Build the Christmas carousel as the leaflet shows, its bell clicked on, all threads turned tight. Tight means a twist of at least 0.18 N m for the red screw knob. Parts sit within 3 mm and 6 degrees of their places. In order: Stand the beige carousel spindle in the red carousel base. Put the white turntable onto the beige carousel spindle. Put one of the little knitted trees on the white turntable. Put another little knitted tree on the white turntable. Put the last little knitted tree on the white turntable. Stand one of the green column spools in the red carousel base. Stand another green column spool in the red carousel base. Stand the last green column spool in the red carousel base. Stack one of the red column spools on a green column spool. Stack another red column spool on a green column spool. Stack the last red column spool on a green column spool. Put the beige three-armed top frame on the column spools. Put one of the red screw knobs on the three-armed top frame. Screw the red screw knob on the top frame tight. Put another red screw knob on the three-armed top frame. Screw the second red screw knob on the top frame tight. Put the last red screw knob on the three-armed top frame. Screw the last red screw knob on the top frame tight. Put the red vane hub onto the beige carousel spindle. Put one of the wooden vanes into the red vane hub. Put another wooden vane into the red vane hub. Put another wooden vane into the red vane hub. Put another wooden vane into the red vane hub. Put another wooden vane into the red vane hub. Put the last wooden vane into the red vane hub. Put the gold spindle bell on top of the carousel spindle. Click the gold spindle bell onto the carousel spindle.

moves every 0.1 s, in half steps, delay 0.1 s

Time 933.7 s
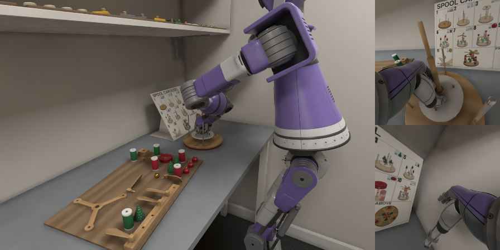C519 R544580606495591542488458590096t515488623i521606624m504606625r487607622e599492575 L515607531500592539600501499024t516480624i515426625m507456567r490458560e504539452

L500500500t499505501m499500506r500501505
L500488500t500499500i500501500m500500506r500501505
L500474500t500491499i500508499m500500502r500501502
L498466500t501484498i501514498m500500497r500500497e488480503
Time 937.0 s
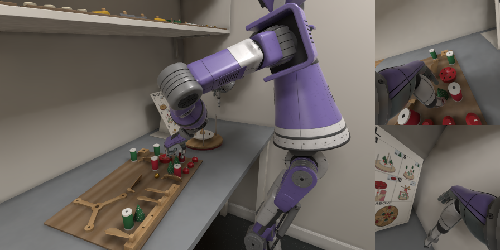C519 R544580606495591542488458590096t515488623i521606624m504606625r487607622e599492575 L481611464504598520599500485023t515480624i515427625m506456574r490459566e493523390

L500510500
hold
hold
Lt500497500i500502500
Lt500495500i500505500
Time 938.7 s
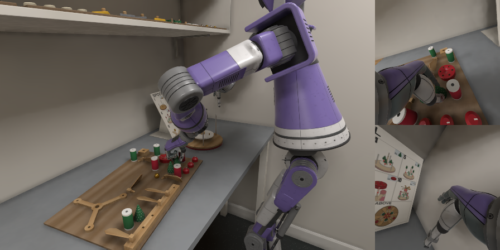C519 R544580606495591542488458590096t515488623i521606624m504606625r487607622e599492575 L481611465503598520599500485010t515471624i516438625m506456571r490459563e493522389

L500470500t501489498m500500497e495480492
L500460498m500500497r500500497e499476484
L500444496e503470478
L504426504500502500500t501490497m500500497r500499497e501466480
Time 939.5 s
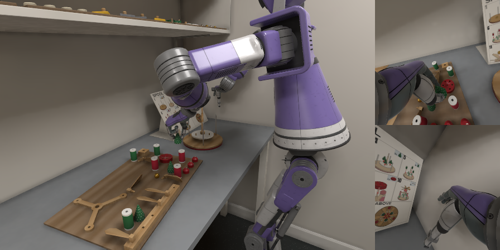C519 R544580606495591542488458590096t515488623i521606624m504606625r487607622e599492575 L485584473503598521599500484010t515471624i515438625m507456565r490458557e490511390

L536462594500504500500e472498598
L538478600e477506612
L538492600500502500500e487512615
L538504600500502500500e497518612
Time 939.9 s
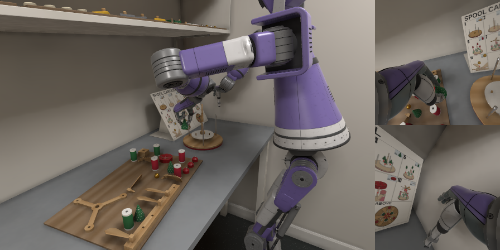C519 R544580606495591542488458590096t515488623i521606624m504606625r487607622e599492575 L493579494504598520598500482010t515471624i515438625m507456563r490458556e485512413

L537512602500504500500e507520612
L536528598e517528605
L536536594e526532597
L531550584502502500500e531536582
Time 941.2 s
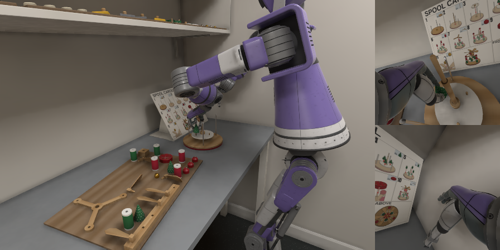C519 R544580606495591542488458590096t515488623i521606624m504606625r487607622e599492575 L506599527505598521598499478010t515471624i515438625m507456563r490458556e495527448

L496506496
L498508496500502498500
L498510498
L500510500
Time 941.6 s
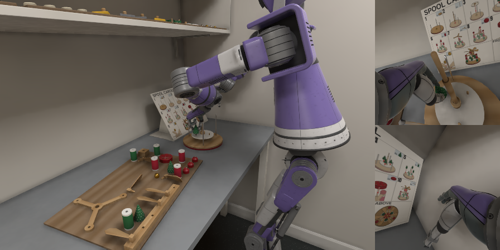C519 R544580606495591542488458590096t515488623i521606624m504606625r487607622e599492575 L505600527506598521597498477010t515471624i515438625m507456563r490458556e495527447

L500510500
L500510500
L500510500
L500510500
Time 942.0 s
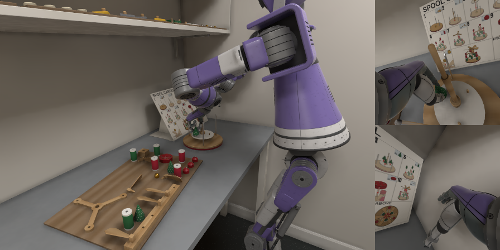C519 R544580606495591542488458590096t515488623i521606624m504606625r487607622e599492575 L505602527506598521597498477010t515471624i515438625m507456563r490458556e496529447

L500510500
L500508500
L500500500
hold
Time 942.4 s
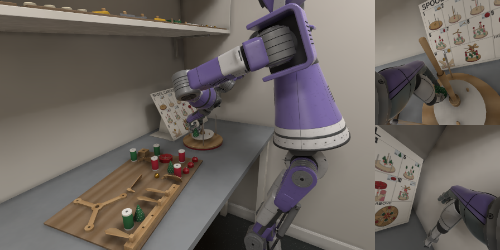C519 R544580606495591542488458590096t515488623i521606624m504606625r487607622e599492575 L505604527506598521597498477009t515470624i515437625m507456563r490458556e496529447

hold
hold
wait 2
Lm500499500r500499500
Lt501496499i501505499
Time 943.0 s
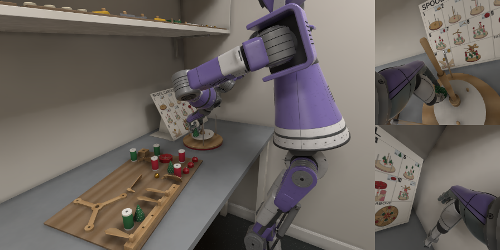C519 R544580606495591542488458590096t515488623i521606624m504606625r487607622e599492575 L505604527506598521597498477009t515471624i515437625m507456563r490457556e496529447

Lt500501500i500499500m500501500r500501500
Lm500501500r500501500
Lt500501500i500498500
Lt500502500i500498500
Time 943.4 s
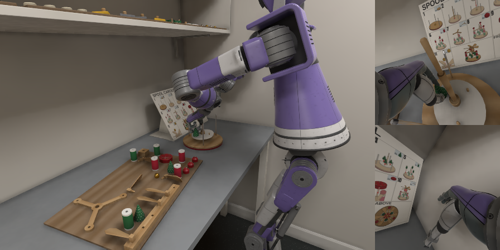C519 R544580606495591542488458590096t515488623i521606624m504606625r487607622e599492575 L505604527506598521597498477012t516472624i515435625m507456563r490458556e496529447

Lt500504500i500497500
Lt500508500i500493500m500500505r500501504
Lt500506500i500493500m500501507r500502506
Lm500501507r500501508
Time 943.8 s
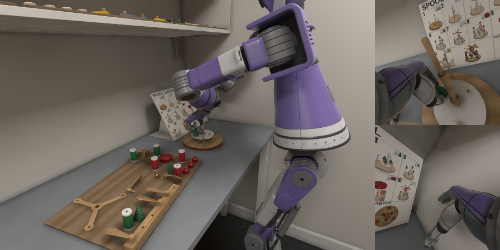C519 R544580606495591542488458590096t515488623i521606624m504606625r487607622e599492575 L505604527506598521597498477021t515479624i515429625m507457567r490459559e496529447

Lm500500506
L500488500m500499504r500500504
L500468500m499499503
L492458493
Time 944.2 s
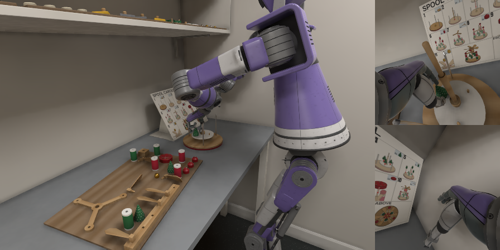C519 R544580606495591542488458590096t515488623i521606624m504606625r487607622e599492575 L505600527506598521597499477023t515480624i515427625m506456573r490460565e495528447

L479460483500498500500m500500501
L462466468500496500500e476472465
L447476449498494500500e472470446
L436482434498494500500e471474430
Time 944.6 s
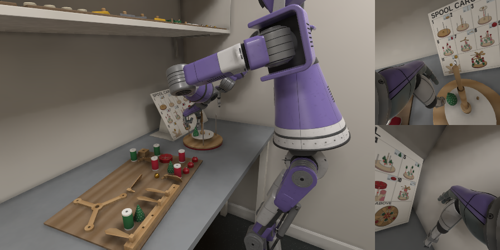C519 R544580606495591542488458590096t515488623i521606624m504606625r487607622e599492575 L497593519505598520598499480024t515480624i515427625m506456574r490460566e490522438

L437488426500492500500e477478421
L440494416500490500500e481482415
L446496413500490502500e489484415
L452502411500490502500e494488414
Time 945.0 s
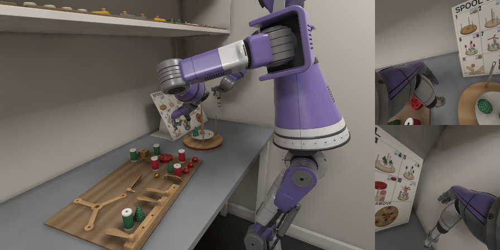C519 R544580606495591542488458590096t515488623i521606624m504606625r487607622e599492575 L484591502504598521599499486024t515480624i515427625m506456574r490460566e486518420

L458504408500490500500e500488412
L466510406498490500500e506490413
L472512402498490500500e512492413
L480514401500490500500e518492413
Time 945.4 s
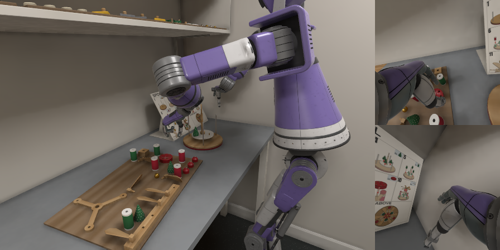C519 R544580606495591542488458590096t515488623i521606624m504606625r487607622e599491575 L476593481501598521600500494024t515480624i515427625m506456574r490460566e488516401

L488518401500492500500e523494416
L494522404500492502500e527496422
L502530408498492500500e530500430
L505532426500494500500e527502448
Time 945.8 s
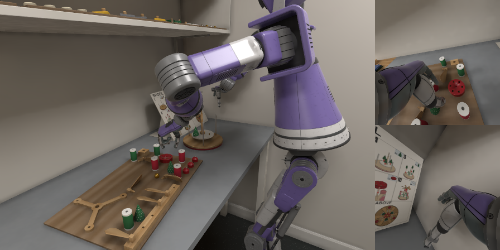C519 R544580606495591542488458590096t515488623i521606624m504606625r487607622e599492575 L475597459500598521600500500024t515480624i515427625m506456574r490460566e494515383

L509538447500496500500
L504528472
L501512490
hold
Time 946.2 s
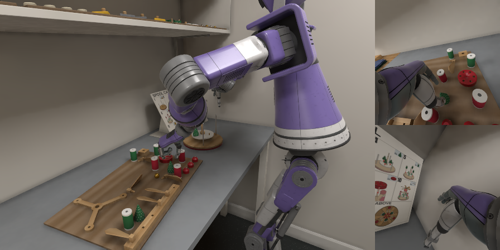C519 R544580606495591542488458590096t515488623i521606624m504606625r487607622e599492575 L476603452499598521600500502024t515480624i515427625m506456574r490460566e497516379

hold
L500522500
L500542498
L502548498
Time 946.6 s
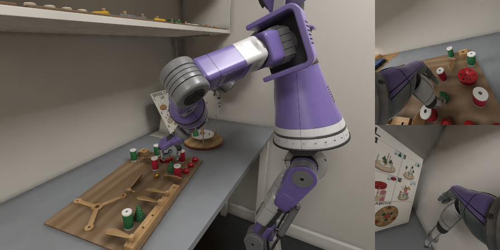C519 R544580606495591542488458590096t515488623i521606624m504606625r487607622e599492575 L476608452499598521600500502024t515480624i515427625m506456574r490460566e496518380

L500542500
L500526500
hold
hold
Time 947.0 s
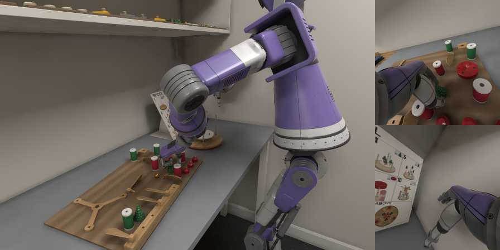C519 R544580606495591542488458590096t515488623i521606624m504606625r487607622e599492575 L476614452499598521600500502024t515480624i515427625m506456574r490460566e496522382

hold
Lt500496500i500505500
hold
Lt500496500i500505500
Lt500497500i500505500
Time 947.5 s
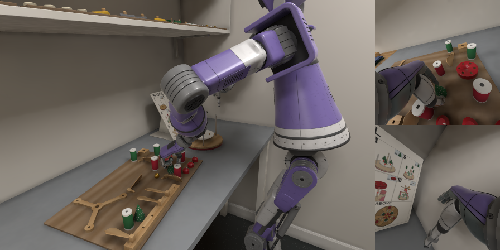C519 R544580606495591542488458590096t515488623i521606624m504606625r487607622e599492575 L476614452499598521600500502018t516476624i515431626m507456574r490460566e496521382

Lt500497500i500505500
Lt500497500i500505500
Lt499497500i500505500
Lt499497500i500506500
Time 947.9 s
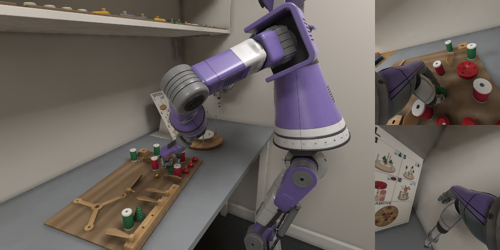C519 R544580606495591542488458590096t515488623i521606624m504606625r487607622e599492575 L476614452499598521600500502012t516473624i515436626m507456574r490460566e496521382

Lt500499500i500503499
Lt501495499i501506498m500500499r500500499
Lt501490497i502510496m500500497r500500497
hold
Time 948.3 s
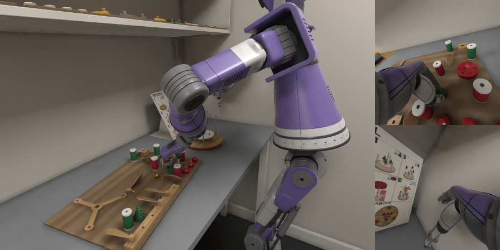C519 R544580606495591542488458590096t515488623i521606624m504606625r487607622e599492575 L476614452499598521600500502011t515473624i516438625m507456573r490460565e496521382

L500494500t500489497m500500497r500500497
L500482500m500500497r500500497
L500474500i501509498m500500497e498482494
L500470502t501490498m500500497r500500497
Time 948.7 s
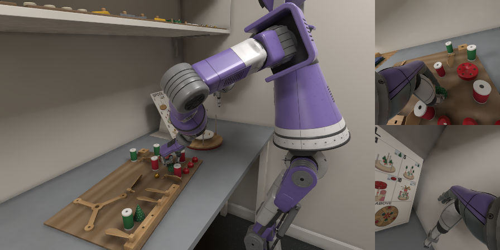C519 R544580606495591542488458590096t515488623i521606624m504606625r487607622e599492575 L476610451499598521600500502010t515472624i516438625m507456569r490460561e496519381

L508468505
L521464511i501510497m500500497r500499497
L540462526
L563466544m500500497r500499498
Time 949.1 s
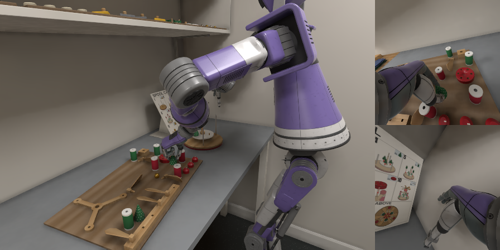C519 R544580606495591542488458590096t515488623i521606624m504606625r487607622e599492575 L481602454499598521600500502010t515472624i515438626m507456566r490459557e496518381

L578470557500502498500e480520555
L582474563m500499498r500499499e477526574
L580480565e480534587
L583484571500502500500e486542599
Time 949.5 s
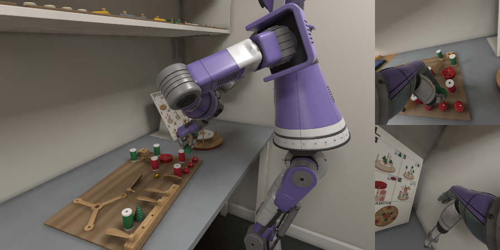C519 R544580606495591542488458590096t515488623i521606624m504606625r487607622e599492575 L498597468500598521600500501011t515472624i515438626m507455563r490458556e491523396

L581486573e495544607
L577488573e505544608
L577490577500502500500e513544613
L575492579e523540613
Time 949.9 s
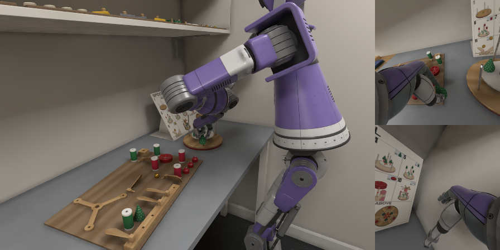C519 R544580606495591542488458590096t515488623i521606624m504606625r487607622e599492575 L516594484500598521600500500011t515472624i515438626m507455563r490458556e492533420

L569494582500502498500e533534606
L564496584e539528602
L556502591500502500500e544522597
L544506595e546514587
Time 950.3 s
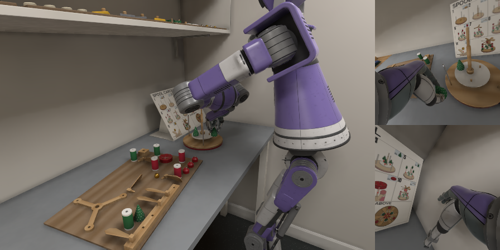C519 R544580606495591542488458590096t515488623i521606624m504606625r487607622e599492575 L529593503501598520600499499011t515472624i515438626m507455563r490458556e500540443

L520512597502502500500e539504572
L488520593e525496550
L463522575e512492527
L451518547502502500500e499490508
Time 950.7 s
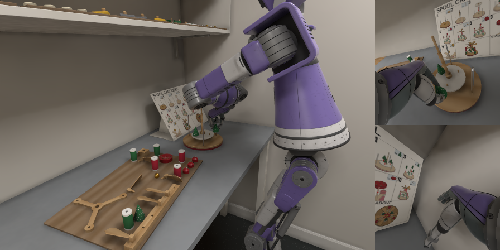C519 R544580606495591542488458590096t515488623i521606624m504606625r487607622e599492575 L529597523501598520600499499011t515472624i515438626m507455563r490458556e507539455

L459514525
L476506508
L492500501
hold
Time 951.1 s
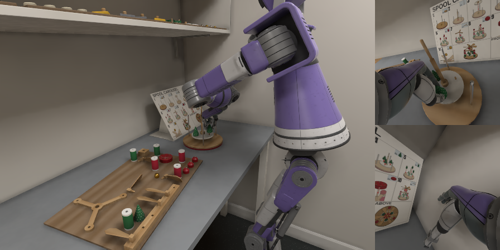C519 R544580606495591542488458590096t515488623i521606624m504606625r487607622e599492575 L523599526501598521600499498011t515472624i515438626m507455563r490458556e506539455

hold
L498502498
L496506498502500498500
L496508498504500498500
L498508498
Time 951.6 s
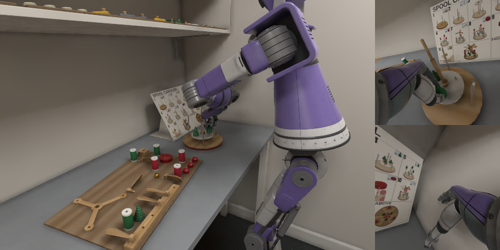C519 R544580606495591542488458590096t515488623i521606624m504606625r487607622e599492575 L523599526502597522600498498011t515472624i515438626m507455563r490458556e505539454

L500510498
L500512500
L500510500
L500510502
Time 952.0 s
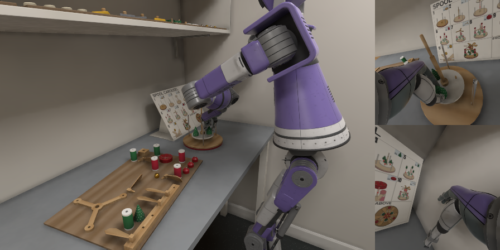C519 R544580606495591542488458590096t515488623i521606624m504606625r487607622e599492575 L523602526502597523600498498011t515472624i515438626m507455563r490458556e506540453

L500510502
L502510500
L502508500
L500498500
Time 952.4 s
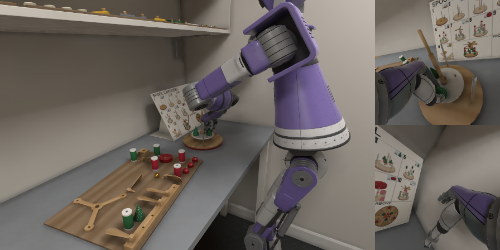C519 R544580606495591542488458590096t515488623i521606624m504606625r487607622e599492575 L523604526502597523600498498011t515473624i515439625m507455563r490458556e506541453

hold
hold
hold
Lt502489497r500499500
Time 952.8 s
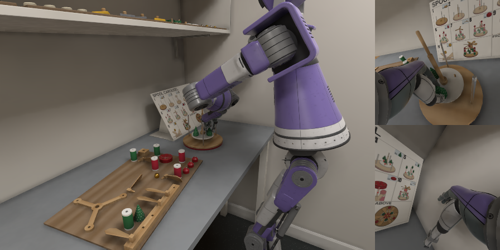C519 R544580606495591542488458590096t515488623i521606624m504606625r487607622e599492575 L523603526502597523600498498011t515473624i515439625m507455563r490458556e506541453

hold
Lt501492498i501507498
Lt499497500i500502500
Lt499501500i500499500r500501500
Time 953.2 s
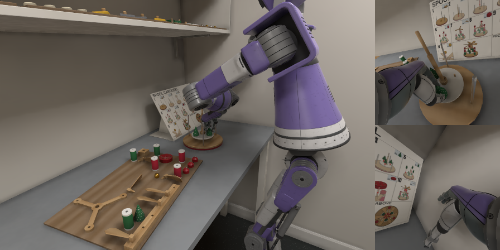C519 R544580606495591542488458590096t515488623i521606624m504606625r487607622e599492575 L523603526502597523600498498011t516473624i515439625m507455563r490457556e506541453

Lt499501500i500499500
Lt500502500i500498500
Lt500502500i500498500
Lt500506500i500493500m500500502r500501501
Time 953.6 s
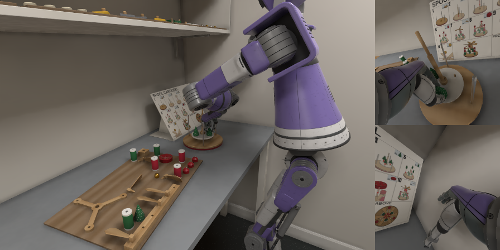C519 R544580606495591542488458590096t515488623i521606624m504606625r487607622e599492575 L523603526502597523600498498014t515475624i515436626m507455563r490458556e506541453

Lt500506500i500491500m500499504r500501505
Lt500503500m500501506r500502506
Lt500501500m499500506r500502506
Lm499501505r500501505
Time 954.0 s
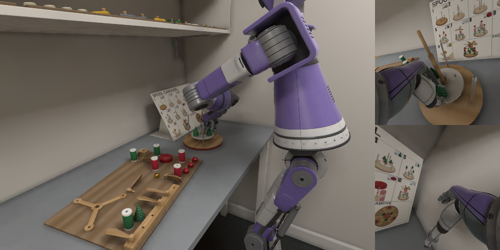C519 R544580606495591542488458590096t515488623i521606624m504606625r487607622e599492575 L523603526502597523600498498024t515480624i515428626m507455568r490460561e506541453

Lm500501505
L500498500
L500480498m500500502r500500501
L498460494
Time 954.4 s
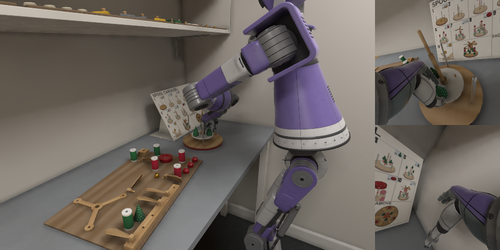C519 R544580606495591542488458590096t515488623i521606624m504606625r487607622e599492575 L523603526502597523600498498024t515480624i515427626m506457574r490460565e506540453

L495450492
L489446487498502500500
L476440471e467464478
L461436454498500500500e455458459
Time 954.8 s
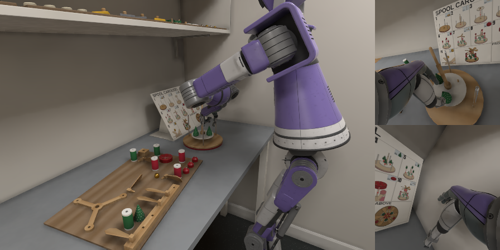C519 R544580606495591542488458590096t515488623i521606624m504606625r487607622e599492575 L521591523502597522600498497024t515480624i515427626m506456574r490460566e500535450

L450442439496502500500e454462439
L443454427e455464423
L439464420496502500500e458464410
L441474418494502500500e468466404
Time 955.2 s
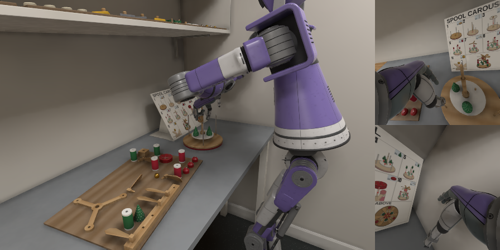C519 R544580606495591542488458590096t515488623i521606624m504606625r487607622e599492575 L510579509502598521600499496024t515480624i515427626m506456574r490460566e491527433

L442480416494502500500e476468399
L440484412496502502500e483466393
L442492412494502500500e493468390
L446492413494502500500e505468391
